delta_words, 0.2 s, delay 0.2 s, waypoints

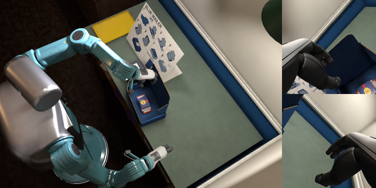R 109 1178 187, 24 96 14, 82 -28 50, 56, tips 15 12 125, 21 82 126, 4 82 126. L 42 1087 513, 4 100 2, -93 4 -38, 39, tips 15 -19 124, 21 -73 125, 4 -74 125. Base. Camera 1407, 1 92 39, 100 -1 0

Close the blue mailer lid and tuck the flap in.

R right 0 ccw 1 open 1t501501500i500500500 L right 40 up 6 away 31 tipnear 1 ccw 1 tipleft 2 close 10t500498500i500503500m500504500 B500500500
